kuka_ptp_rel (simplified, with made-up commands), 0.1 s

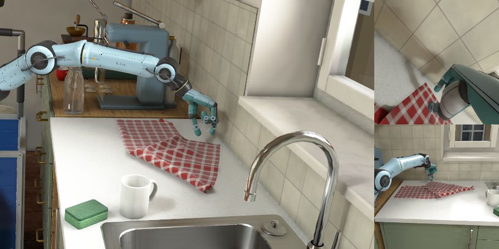R joints -67 42 2 49 6 39 -27, 601 905 63, 25 13 -96, 4 99 15, 16, tips 18 32 148, 18 80 150, 8 52 88, -12 48 79, -25 47 71. Camera 2249 284 711, -89 30 -34, 28 95 11

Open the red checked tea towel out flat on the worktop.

PTP_REL {A1 0.09, A2 0.31, A3 -0.19, A4 -0.41, A5 -0.48, A6 0.74, A7 3.79}
GRIP(16.1)
